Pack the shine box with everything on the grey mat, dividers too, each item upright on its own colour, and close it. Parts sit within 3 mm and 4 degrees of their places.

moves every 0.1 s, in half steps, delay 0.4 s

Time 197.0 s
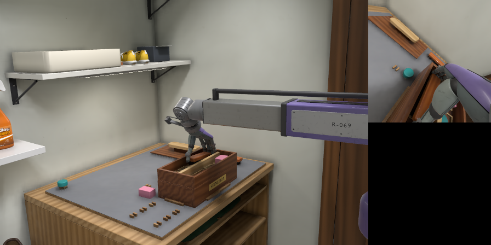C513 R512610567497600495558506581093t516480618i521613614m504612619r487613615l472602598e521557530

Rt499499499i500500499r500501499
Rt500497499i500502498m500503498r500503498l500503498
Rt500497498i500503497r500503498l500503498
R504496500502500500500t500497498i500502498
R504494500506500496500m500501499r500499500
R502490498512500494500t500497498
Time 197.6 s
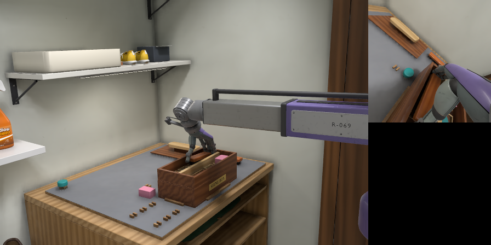C513 R512610567496600495558506581093t516478616i521615612m504614618r487615614l471604597e521557530

R500486496516500489500t499497499i500500501r500499501
R500484496517500487500t499498499i500499501l500503498
R500486496517500487500t499499500r500501500l500505496
R500488498516500489500i500498501l500505496
R504492502t500501500
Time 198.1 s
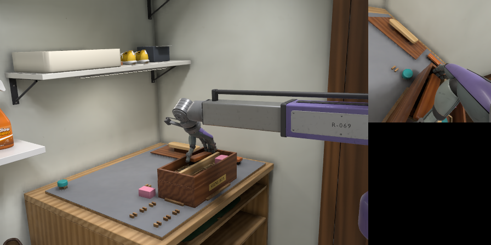C513 R512609568500600500558500581093t517479616i521618610m504617616r487616612l471607595e519558527

R510496508
R510498510
R508498508
hold
R504496500
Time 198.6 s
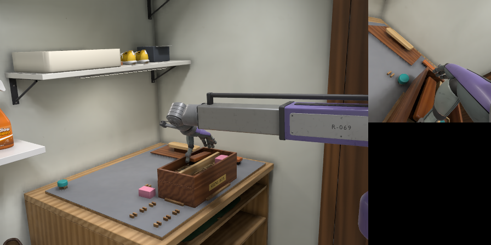C513 R512606568508599512558486580093t515478616i521616612m504617616r487617613l471612591e516559524

R502492498
R500490496
hold
R502496498
hold
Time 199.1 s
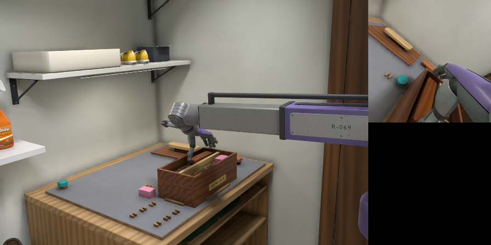C513 R513606569508599511558486580093t515478616i521616612m504617616r487617613l471612591e517559524

hold
R504482500500498500500t500496499i500503498m500503497r501504497l500503497
R504466502500496500500t501495498i500505496m500505496r501505496l500504496
R515456513500486502500
R523456525498474502500i500502498r500502498
R534468537498466502500l500501499
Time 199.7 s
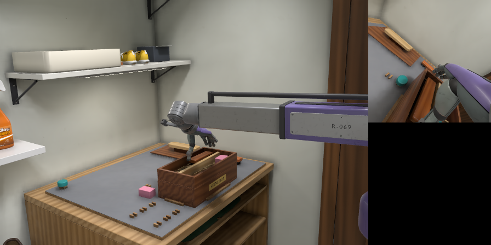C513 R513605569508599511558486581093t515478616i521616612m504617616r487617613l471612591e517558524

R538480544498462502500
R538490544498462502500
R538494542498464502500
R536498543498464502500
R534502541496462502500
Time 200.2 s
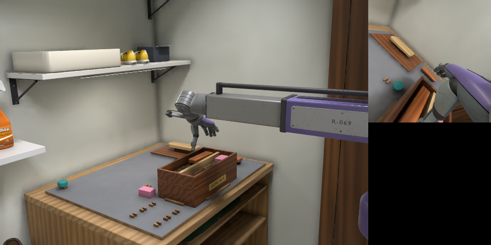C513 R517596574505599511541487590093t516478616i521620608m504622612r488622608l471616587e529550527

R534504541496462500500t501498499
R534506539496464500500
R534508539498464502500
R532508539498462502500
R532508537496464500500
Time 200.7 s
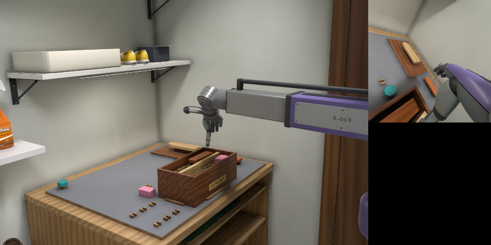C513 R525596585501600509509491599093t515475615i521620608m504622612r488622608l471616587e546549536

R532510537496464500500
R532512537498464500500
R532514537498462500500
R532516537498462498500
R532518539498462498500
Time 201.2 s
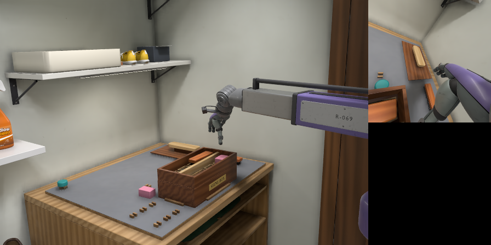C513 R533599595499600505476494597093t515473614i521620608m504622612r488622608l471616587e561551548

R530520539498464500500
R530524537498464500500
R529532535496464498500
R529538533496464498500
R521540525498470498500
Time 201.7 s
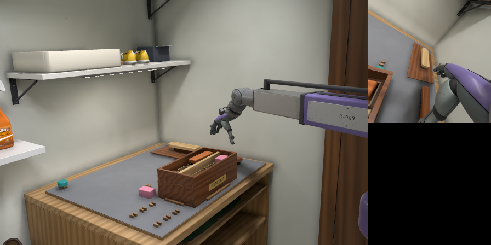C513 R540603605498600503446497584093t515473614i521620608m504622612r488622608l471616587e573554562

R513536513500476498500
R506520504
R504504500500496500500
R502498498
hold
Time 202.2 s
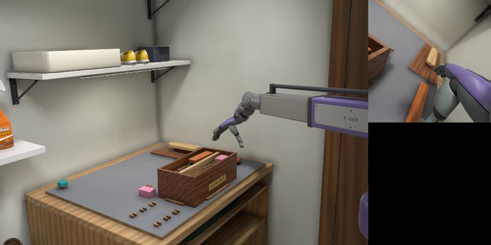C513 R546613613500600500424500565093t515473614i521620608m504622612r488622608l471616587e581562575

hold
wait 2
R500496498
hold
hold
R502498498
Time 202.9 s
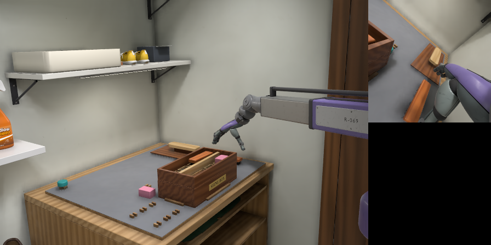C513 R547614613500600500421500562093t515473614i521620608m504622612r488622608l471616587e582563576

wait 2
R502518498
R502538498
R500552500
R500552500
R502542498
R502528498
R502514498
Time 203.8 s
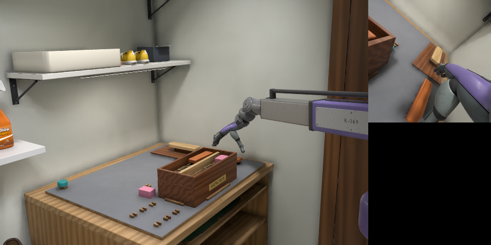C513 R547620613500600500421500562093t515473614i521620608m504622612r488622608l471616587e581568576

hold
hold
hold
Rt500504502i500497503m500496503r500498502l501496503
Rt500509503i500494505m500493505r500495504l501493506
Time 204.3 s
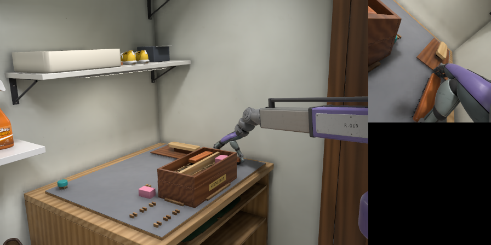C513 R546628613500600500421500562093t515473614i521620608m504622612r488622608l471616587e581575576

Rt500512505i500490507m500490507r500491506l501491508
Rt501503503i500493505m500490507r500490507l500492507
Rt501497498i500497501m500499500r500495504l500495504
Rt501501501i500496502r500501500
Rt500507503i500495502r500497501
Ri500496502m500499500
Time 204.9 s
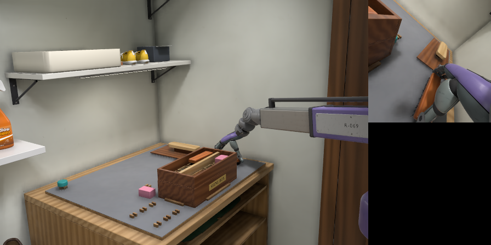C513 R547628613500600500421500562093t514476615i521615613m504615618r488615614l472607594e581574576

Rt499507503i500493503m500497502r500497501l500499501
Rt499509503i500490505m500495503l500497502
Rt499510503i500489505m500494503
Rt499511503r501499500l500497502
Ri500489504
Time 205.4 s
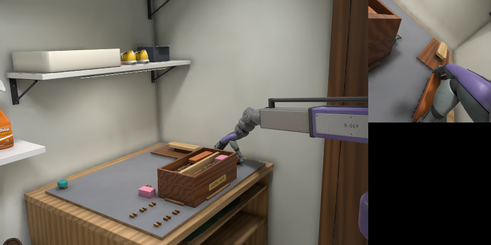C513 R546628613499600500421500562093t515479617i521614614m504613618r487614614l472605596e581574576

R504498498
R504482498
R502462498
R500430498500504500500
R498406492500510500500
R489400470500520500500
R478410447500532500500
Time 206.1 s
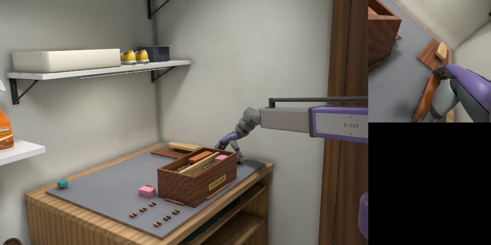C513 R547626613499600500421500562093t514480617i521613614m504612619r488614614l472601599e582571576

R471424431502538500500
R467436423502540500500
R467450423502540502500
R467458423502540502500
R469466423502540502500
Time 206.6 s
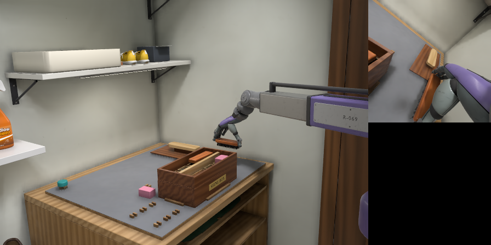C513 R543604606499600500433500574093t514480617i521613614m504612619r488614614l472601599e576553563

R467468425500540500500
R467470425500540500500
R469474427500538500500
R469478425502538500500
R467480423502540500500t500508502r499500500
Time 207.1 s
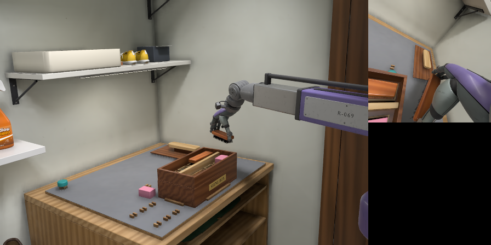C513 R535593586499600503464497593093t514480617i521613614m504612619r488614614l472601599e563544539

R467484423500540500500
R467486423500540500500
R467490421500540500500
R465494419500538500500
R463500417500538500500
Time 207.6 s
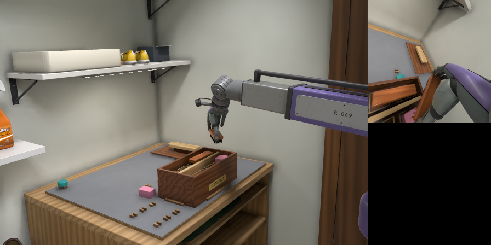C513 R526587567500600504498496600093t515481617i521613614m504612619r488614614l472601599e548540519

R460506414500540500500
R460522412500540498500t498507502m500494501
R465538417498538498500
R473550439498532498500
R487550465498524500500
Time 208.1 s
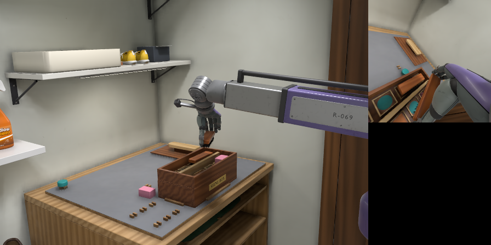C513 R516586547501600506533494594093t515481618i521613614m504612619r487614614l472601599e530540502

R495536486
R500514496498504500500
hold
hold
hold
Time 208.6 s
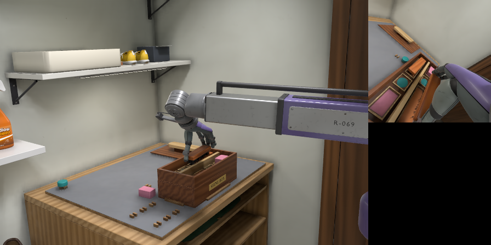C513 R509596531503600506557493582093t515481618i521613614m504612619r487614614l472601599e518549493

hold
hold
R504498502
Rt497507502m501494502
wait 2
R504514500
R504530502
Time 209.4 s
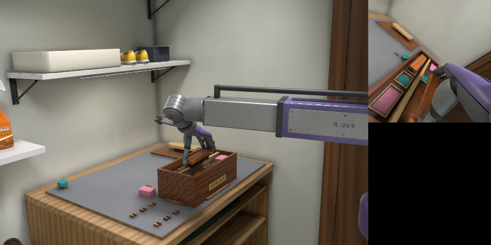C513 R509597531504600505558494581093t515481618i521613614m504612619r487614614l472601599e518549494

R504540502
R504538500t500507502i499490504r500499501
R504532500
R502522500
R502518500m499494502r501497501
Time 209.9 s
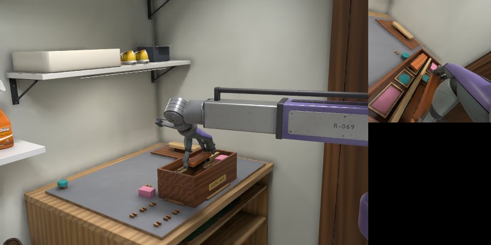C513 R509601531504600505558494581093t513481617i522613614m505612619r487614614l472601599e518554494

R502516500
R502508500
hold
hold
R502498500
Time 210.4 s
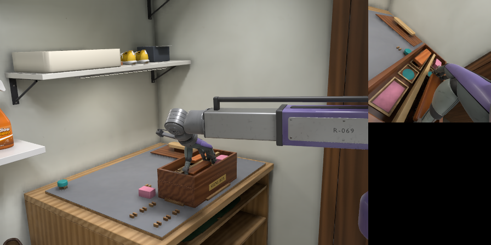C513 R510609531504600505558494581093t514480618i521613614m504612620r487613615l472601599e518560494

hold
hold
hold
R502498500500500500500
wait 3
Rt499505502i500494503m500496501r500498501
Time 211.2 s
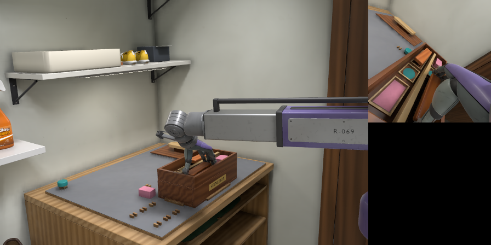C513 R509609531504600506558493581093t515480618i521613614m504612620r488613615l472601599e518560493

Rt500501500i500498501m500499500r500499500
Rt500499500i500500499m500501500r500501500
Rt499499499i500500499m500501499r500501499l500501500
Ri500500499r500501499l500501499
Rt497499499i500501500m500501499r500501499l500502499
Rt499497498i500503498m500503498r500504498l500504497
Rt499496498i500504498m500504497r500504497
Rt501497498i500503498r500503498l500503498
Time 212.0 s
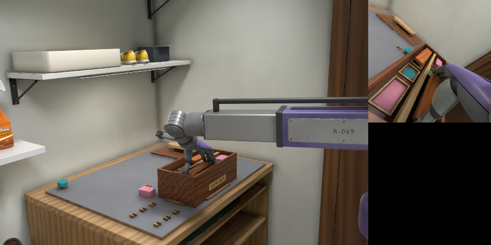C513 R509609531504600506558493581093t515479617i521615613m504614619r487615614l472601599e518560493

Rt501501500i500500499l500505496
R502498500498500502500i500499500r500499501
R504496502494500504500t501500500i500498501m500499500l500505496
R504494502488500508500t501501500i500498501r500498501l500504497
R504490502485500513500
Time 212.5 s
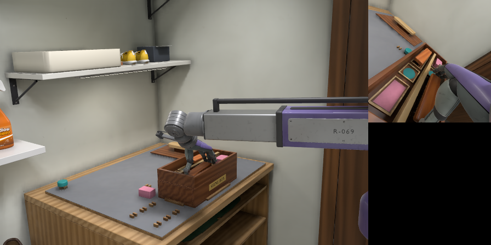C513 R509609531504600506558493581093t514477615i521618611m504618616r487619611l472606596e518560493

R504488502483500513500
R504486502485500513500
R504486502486500511500
R500492496
R496498490
